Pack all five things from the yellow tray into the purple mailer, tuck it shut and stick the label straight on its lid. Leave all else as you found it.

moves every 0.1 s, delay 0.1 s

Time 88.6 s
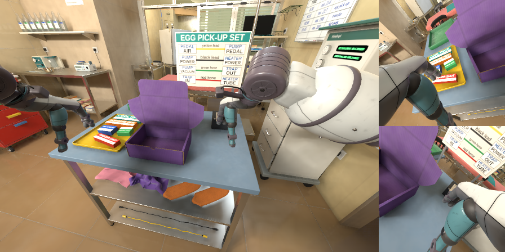C532 R534569354500600500494500600119t521486652i530630654m506630655e640554293 L400567345500600501506501400119t522514652i530370654m506370654e341577246 E497532

hold
R500498500 L500498500
R500494500e496505501 L500493500e501496500
R500488500e493506502 L500487500e502490500
R500482500e493500501 L500482499e502485500
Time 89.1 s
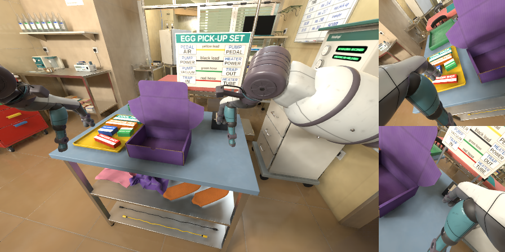C532 R534569355499600500494500600119t521486652i530630654m506630655e638558294 L400566346500600501506501400119t522514652i530370654m506370654e341577247 E497532

R500478499e493494501 L500479499e502482500
R500474500501500500500e493490501 L500474500501500500500e502479501
R500472500e492489502 L500472500e502479503
R500476500e493488502 L500476500e502481503
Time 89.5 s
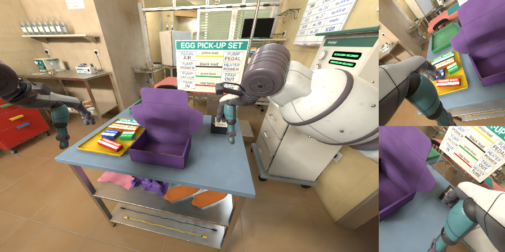C532 R534567357499600501494499600119t521486652i530630654m506630655e635563297 L400564348500600502506502400119t522514652i530370654m506370654e342577250 E497532

R500480500e495488501 L500480501e502482502
R500483500e495488500 L500482500e502483500
R500480500e495486500 L500480500e502482500
R500480500e496485500 L500480500e501481499
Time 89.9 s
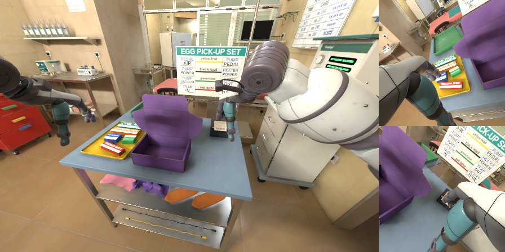C532 R534566359499600501494499600119t521486652i530630654m506630655e633566299 L399564350500600502506502400119t522514652i530370654m506370654e343578252 E497532

R500481500e496486499 L500482500e501481499
R500480500e496485499 L500481500e502481499
R500477500e495483500 L500477500e502479501
R500478500e496484500 L500478500e502480500
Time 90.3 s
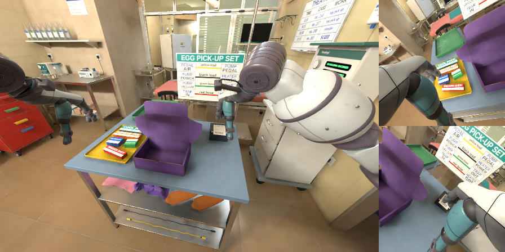C532 R534566361499600501495499600119t521486652i530630654m506630655e631568301 L399564352500600502506502400119t522514652i530370654m506370654e343578254 E497532

R500480500e496485499 L501479500e502481499
R500480500e496484498 L501480500e502480498
R500480500e496483497 L500479500e501479497
R500479500e496483497 L500479500e502478497
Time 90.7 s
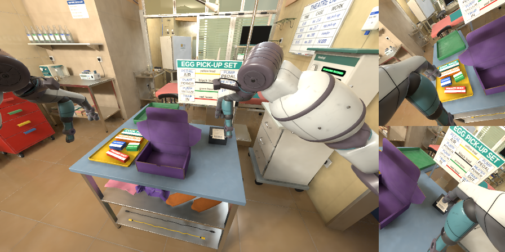C532 R533567364499600501494499600119t521486652i530630654m506630655e629571303 L399565355500600502506502400119t522514652i530370654m506370654e344580257 E497532

R500478500e495483497 L500477500e502477497
R500480500e495485496 L499480500e502479496
R500485500e495488494 L499486500e502481494
R500492500e496492493 L500493500e502485493
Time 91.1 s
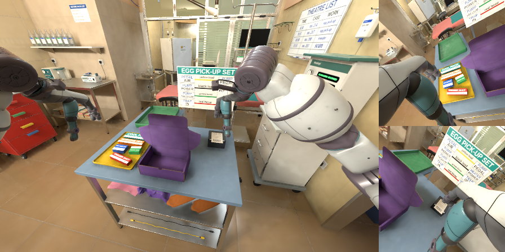C532 R533570368499600501494499600119t521486652i530630654m506630655e627576305 L399567360500600501506501400119t522514652i530370654m506370654e344581260 E497532

R500499500e495500496 L501498500499500500500e502493497
R500503501499500499500e495505500 L501502500
hold
hold
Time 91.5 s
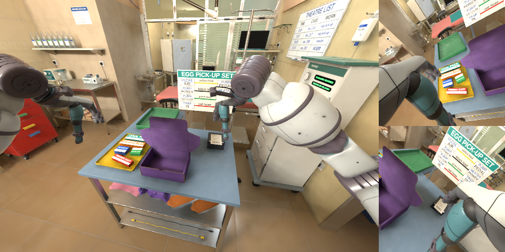C532 R533574370500600500494500600119t521486652i530630654m506630655e625580306 L399571361500600500506500400119t522514652i530370654m506370654e345583260 E497532

hold
hold
B500502498
B501506494
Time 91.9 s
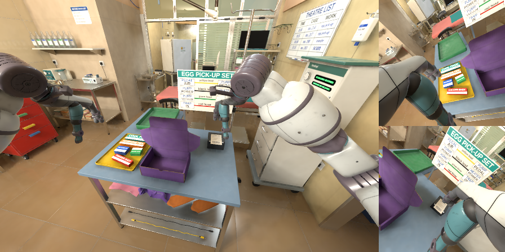C532 R533573370500600500494500600119t521486652i530630654m506630655e625580306 L399570361500600501506501400119t522514652i530370654m506370654e345583260 E497532

L499500501 B503513488
B504519483
B505524478
B506529474
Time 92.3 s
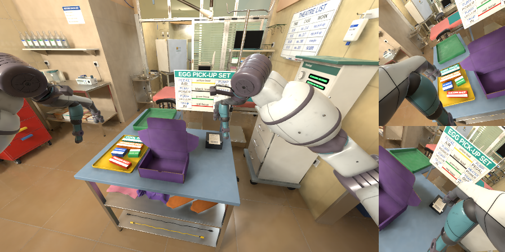C532 R533573370500600500494500600119t521486652i530630654m506630655e625580306 L399571362500600500506500400119t522514652i530370654m506370654e345583260 E497532

B507532470
B508534468
B508534467
B508534468
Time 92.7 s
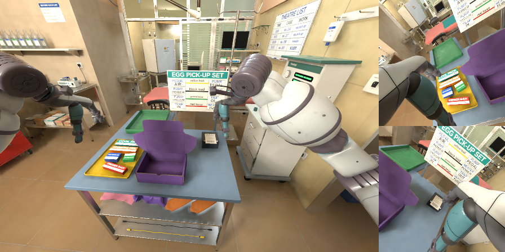C532 R533573370500600500494500600119t521486652i530630654m506630655e625580306 L399571362500600500506500400119t522514652i530370654m506370654e345583260 E497532

R500500500 B507533470
B506530473
B505525476
B505520480
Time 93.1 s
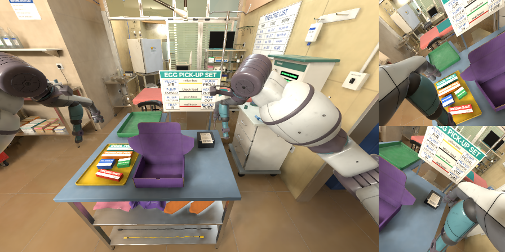C532 R533573370500600500494500600119t521486652i530630654m506630655e626580306 L399571361500600500506500400119t522514652i530370654m506370654e346583260 E497532

B503515485
B502509491
hold
hold
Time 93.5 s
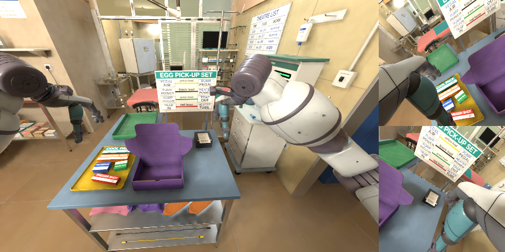C532 R533573370500600500494500600119t521486652i530630654m506630655e626580306 L399571361500600500506500400119t522514652i530370654m506370654e345583260 E497532

hold
hold
hold
hold
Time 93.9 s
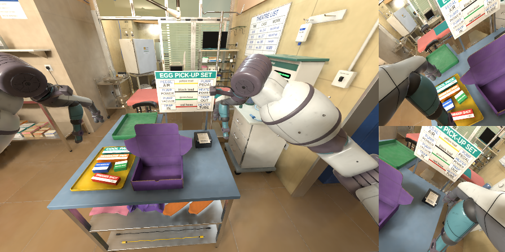C532 R533573370500600500494500600119t521486652i530630654m506630655e625580306 L399570361500600501506501400119t522514652i530370654m506370654e345583260 E497532

E504503
E523515
E550532
E571544
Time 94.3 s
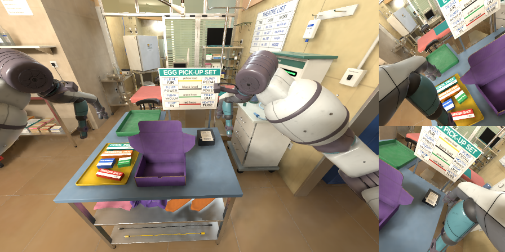C535 R545572367500600500503500600119t521486652i530630654m506630655e631579296 L410569370500600501498501400119t522514652i530370654m506370654e348582273 E501535

E571544
E550531
hold
hold
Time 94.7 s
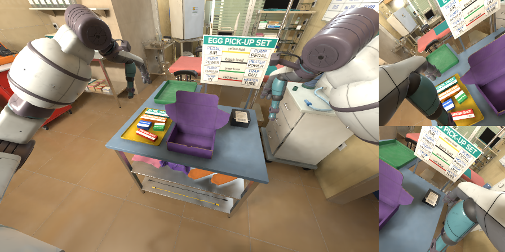C544 R577569353500600500527500596119t521486652i530630654m506630655e644575263 L448566389500600501473501404119t522514652i530370654m506370654e364578310 E515544

hold
hold
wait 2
R496518496t500501501i500499501m500498500e509495488 L487517498t500499500i500501500m500502500
R492535491t500505501i500495501m500495500e511501481 L475534495t500495501i500505501m500505500
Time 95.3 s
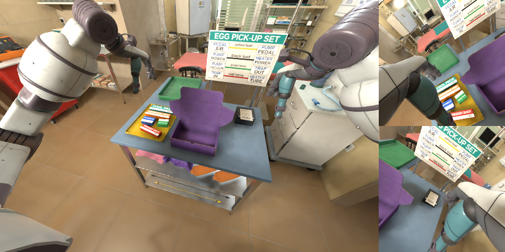C544 R578569352500600500528500596119t521486652i530630654m506630655e646574260 L449566389500600501472501404119t522514652i530370654m506370654e362579309 E516544

R490542488t500508501i500492501m500492500e506513481 L469541493t500492501i500508501m500509500
R490541488t500511501i500491500m500490500e502519483 L468539493t500490501i500510501m500510500
R491542489t500512501i500495499m500489500e501519484 L469539494i500510500m500511500
R492542490i500497498m500489500e500519485 L471539495t500495500i500504500m500505500
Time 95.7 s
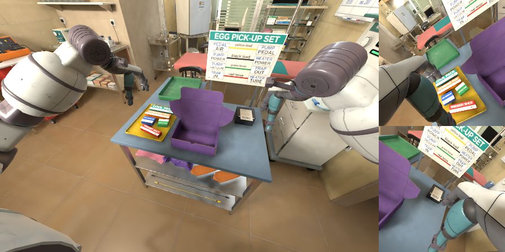C544 R575587348500600500528500596104t521495653i530618657m506621654e648581252 L436584387500600501472501404103t522504653i530381655m506380654e349578292 E516544

R492539491t500504499i500496499m500489500e499517486 L473536495t500495500i500503500m500505500e469469463
R492537491t500501498i500493499m500489500e499516487 L473535494t500499500i500499500m500501500e467444465
R492535491t500504499i500490500m500489500e499515487 L473533494t500494501i500505500m500503500e472433470
R492536491t500508500i500489500m500490500 L474534495499500499500t500498500i500501500e480434477
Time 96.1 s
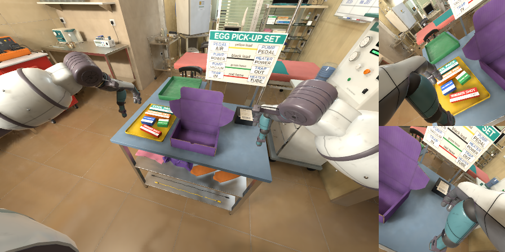C544 R571604344500600500528500596086t522503654i530611655m506607654e647588246 L424599385499600501472500404094t522500653i530384655m506385654e336558277 E516544

R494531492t500510500i500489500m500495500 L478529496i500499500m500501500e489439485
R497519496t500511500i500495500m500496500 L487517498t500493500i500503500m500503500
Ri500496500 Lt499500500i500501500m499500500
Rt500503500i500496500m500497500 Lm500499500
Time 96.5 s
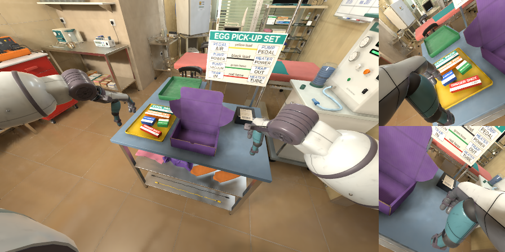C544 R569614341500600500528500596065t522514653i530600655m506599655e647592243 L417609383500600500471500404087t522494654i530387655m506388654e333543273 E516544

R499499500t500498500i500499500m500499500 Lm500499500
Rt500501500i500499500
Ri500501500m500501500 Li500499500m500501500
Rt500503500 L503503506t500497500i500503500m500504500e502525503
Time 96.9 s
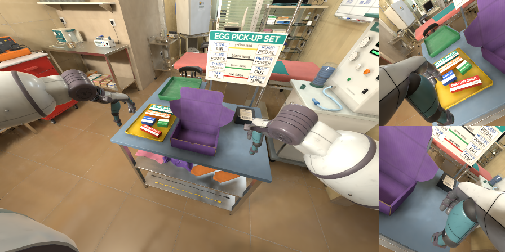C544 R569614341500600500528500596062t522515653i530598655m506597655e647592243 L417609383500600500472500404089t521497654i530387655m506387654e333542273 E516544

L507507513t500494500i500506500m500508500e508556509
L509510517t500491500i500510500m500510500e513566512
L511509519t500490500i500510500m500511500
L513509521t500490500i500511500m500511500
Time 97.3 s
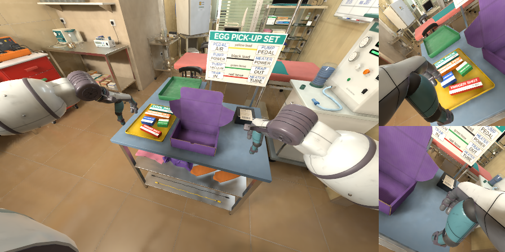C544 R569614341500600500528500596060t522518653i530598655m506598655e647592243 L420612389501600499472500404075t521490654i530394655m506396654e338566278 E516544

L517514528t500491500i500510500m500505500
L522519537t500492500i500505500m500505500
L526522542501501501500t500498500i500504500m500503500
L526522543t500498500
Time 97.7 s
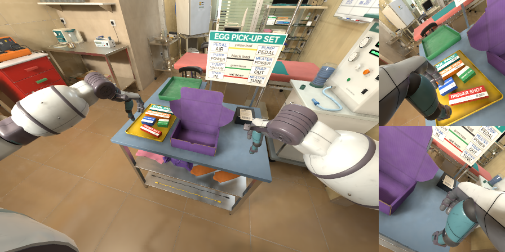C544 R569614342500600500528500596060t522518653i530598655m506598655e647592243 L427619402501600499472499404055t521479654i530405655m506404655e352587291 E516544

L525521543i500503500
L524520542t500494499i500505499m500502499
L524520542t500499500i500500499m500501500
L524521542i500498500
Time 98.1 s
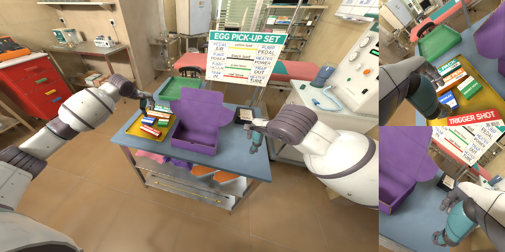C544 R569614341500600500528500596060t522518653i530598655m506598655e647592243 L438628421500600499471499404048t521477653i530409654m506407654e370598305 E516544

L524522542
L522520540502501500500m500499500
L513512525
hold
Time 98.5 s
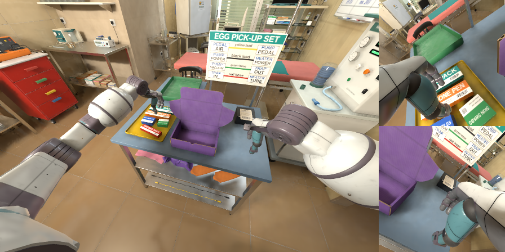C544 R569614341500600500528500596060t522518653i530598655m506598655e646592243 L448637438500600499470499405051t521478654i530406655m506406654e385601315 E516544

hold
L498500499
L499502500500499500500t500501500i500499500m500499500
L498511497500497500500t500503500i500498500m500498500
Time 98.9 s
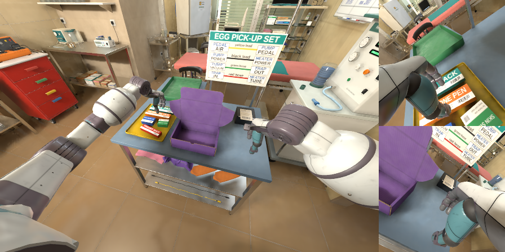C544 R569614342500600500528500596060t522518653i530598655m506598655e647592243 L448637439500600500470500405051t521478654i530406655m506406654e385602316 E516544

L495519493500495500500
L495521493500495500500e494506492
L497516497
L499514499
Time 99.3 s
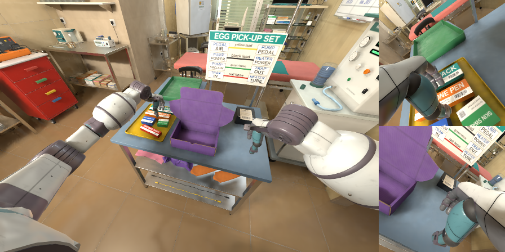C544 R569614341500600500528500596060t522518653i530598655m506598655e647592243 L446644436500600500476500403056t521480654i530404655m506404654e383604312 E516544

L500512500
L500511500
L500510500
L500506500
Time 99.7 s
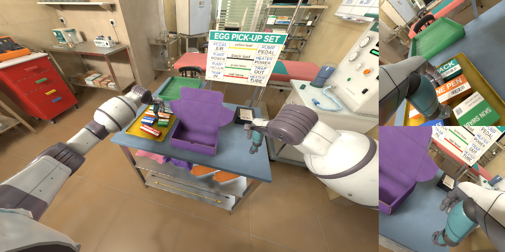C544 R569614341500600500528500596060t522518653i530598655m506598655e647592243 L446649436500600500476500403056t521480654i530404655m506404654e384606311 E516544

hold
hold
hold
Lt500495500i500504500m500503501
Lt500492500i500507500m500506501
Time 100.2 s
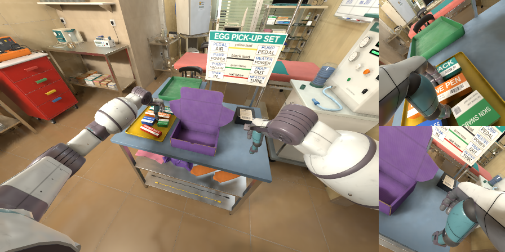C544 R569614341500600500528500596060t522518653i530598655m506598655e647592243 L446650436500600500476500403055t521480654i530404655m506405654e384606311 E516544

Lt500494500i500510500m500501500
R500500500 Lt500495500i500506500m500498500
Lt500495500i500501500
Lt501497499i500502499m500503500
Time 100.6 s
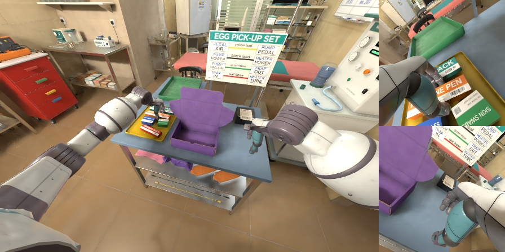C544 R569614341500600500528500596060t522518653i530598655m506598655e647592243 L446650436500600500476500403044t521474654i530412655m506407655e384606311 E516544

Lt501492498i500506499m500506499
Lt501488497i500510498m500508498
L500496500t501487497i500510498m500505499
L500488500t501486497i500510498m500505499
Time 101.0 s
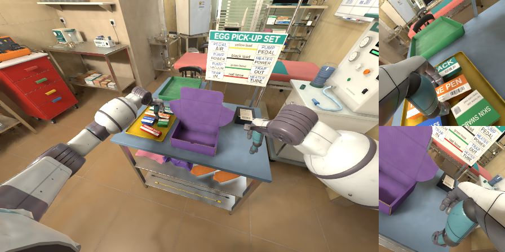C544 R569614341500600500528500596060t522518653i530598655m506598655e647592243 L446650436500600500476500403041t521472653i530413655m506410654e384606311 E516544

L501478493
L504471481
L507472467
L509477456
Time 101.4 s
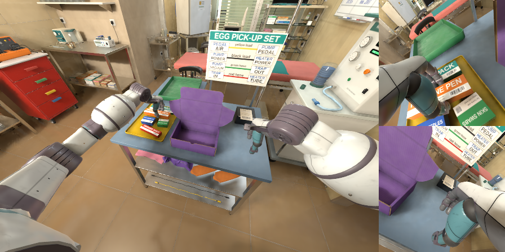C544 R569614341500600500528500596060t522518653i530598655m506598655e647592243 L447640430500600500476500403040t521472653i530413655m506410654e378603308 E516544

L511481450499501500500
L511482448
L515484449499501500500e479493484
L520485452499501500500
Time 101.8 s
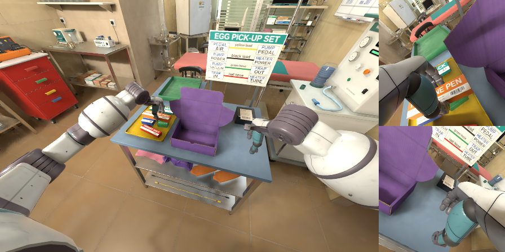C544 R569614341500600500528500596060t522518653i530598655m506598655e647592243 L452632409500600501476501403040t521472653i530413655m506410654e368602300 E516544

L529487456
L538489463498501500500
L546494471498502500500
L551497479
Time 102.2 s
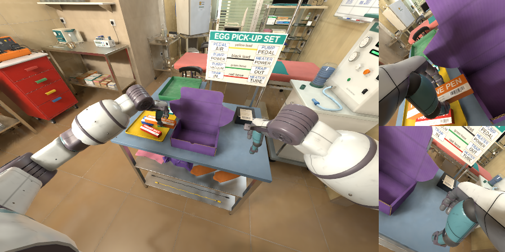C544 R569614341500600500528500596060t522518653i530598655m506598655e647592243 L465627392500600501474501403040t521472653i530413655m506410654e371605300 E516544

L554499483
L554500485500501500500
L554499485e540514519
L554499485500501500500
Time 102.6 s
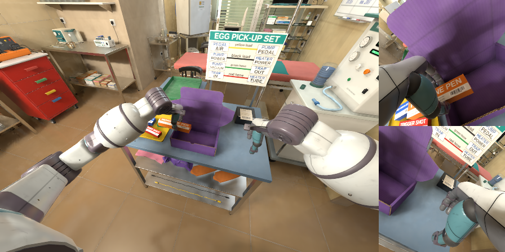C544 R569614341500600500528500596060t522518653i530598655m506598655e647592243 L488627384500600500473500404040t521472653i530413655m506410654e388613308 E516544

L553499486500501500500
L553500486
L541500488500501500500
L520499494
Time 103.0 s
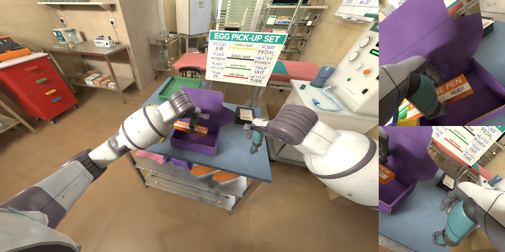C544 R569614341500600500528500596060t522518653i530598655m506598655e646592243 L511627378500600500472500404040t521472653i530413655m506410654e406618314 E516544

hold
hold
L499500500
L501508500500498500500
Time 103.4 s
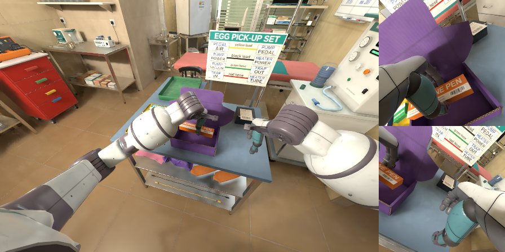C544 R569614341500600500528500596060t522518653i530598655m506598655e647592243 L514626377500600500472500404040t521472653i530413655m506410654e407618314 E516544

L501522501500494500500e501507494
L500531501500494500500
L500531501500497500500
L500529500
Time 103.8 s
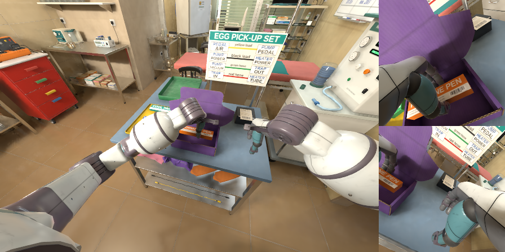C544 R569614341500600500528500596060t522518653i530598655m506598655e646592243 L513636378500600500478500402040t521472653i530413655m506410654e407622311 E516544

L500529499500499500500
L500524499
L500516500
L499510501
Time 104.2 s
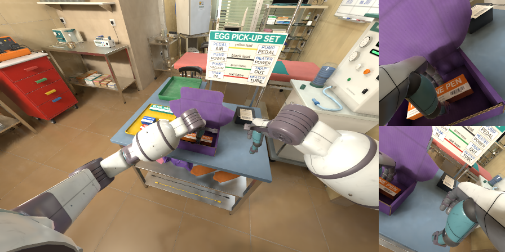C544 R569614341500600500528500596060t522518653i530598655m506598655e647592243 L514647377500600499479499402040t521472653i530413655m506410654e406625307 E516544

L500508500
L500507499
hold
hold
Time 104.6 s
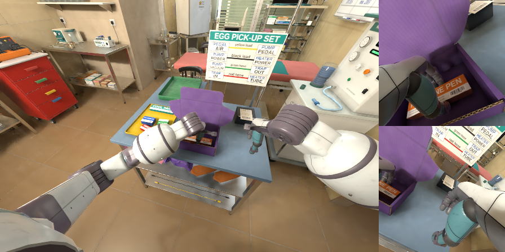C544 R569614341500600500528500596060t522518653i530598655m506598655e647592243 L514651378500600500479500402040t521472653i530413655m506410654e406626306 E516544

hold
Lt500490498i500508498m500503499
L500499500t500497500i500503500m500501500
Lt500501500i500499500m500499500
L500498500
L500498500i500499500m500499500
